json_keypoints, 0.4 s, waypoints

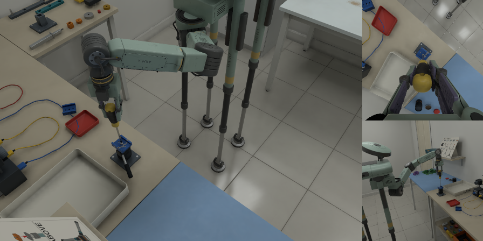R 751 99 266, 0 0 -100, -62 79 0, 31. Base. Camera 1116 716 1025, -48 -43 -76, -65 76 -1
{"arm": {"points": [751.3, 98.9, 386.4, 766.9, 79.2, 266.4, 735.7, 119.0, 266.5]}, "base": [0.0, 0.0, 0.000]}

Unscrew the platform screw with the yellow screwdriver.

{"arm": {"points": [748.8, 97.9, 381.7, 748.0, 87.8, 261.7, 749.5, 107.8, 261.7]}, "base": [0.0, -0.1, 0.000]}
